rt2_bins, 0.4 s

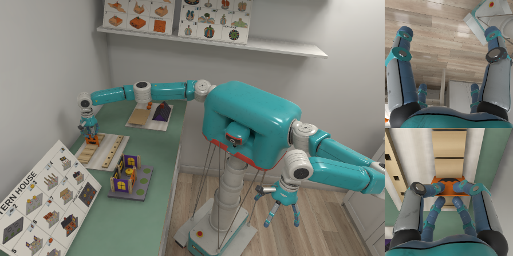R 498 -664 91, 1 1 -100, -16 -99 -1, 23, tips 0 -18 123, 18 0 123, 0 18 123, -18 0 123. L 385 327 265, 0 0 -100, 0 -100 0, 126, tips 0 73 123, 73 0 123, 0 -73 123, -73 0 123. Base. Camera 996 384 934, -66 -48 -58, -64 76 10

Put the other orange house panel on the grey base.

0 128 128 122 128 128 128 237 128 133 129 124 128 128 128 122 128 135 128 128 128 128 128 128 128 128 0 128 128 128 128 128 128 128 128 128 128 128 128 128 128 128
